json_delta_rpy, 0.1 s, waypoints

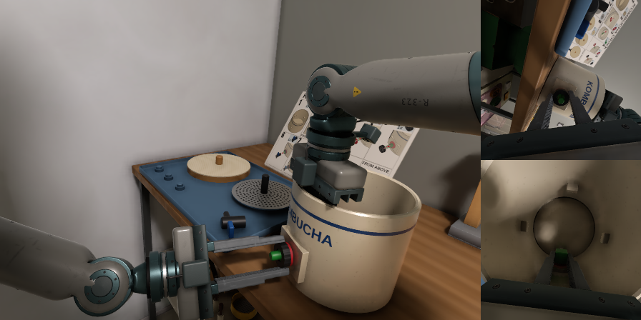R 534 34 64, -1 0 -100, -42 -91 0, 29. L 482 58 53, 91 -42 1, 23 51 83, 39. Base. Camera 174 -165 355, 64 68 -35, 74 -67 6

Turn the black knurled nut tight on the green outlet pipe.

{"right": {"position": {"x": 0.7, "y": 0.0, "z": 0.3}, "rotation": {"roll": 0.3, "pitch": 0.5, "yaw": -0.5}, "grip": 0.15}, "left": {"position": {"x": -0.1, "y": -0.2, "z": 0.2}, "rotation": {"roll": 25.6, "pitch": -11.6, "yaw": -2.4}, "grip": 0.23}, "base": {"forward": 0.2, "left": -0.5, "turn_left": 0.0}}
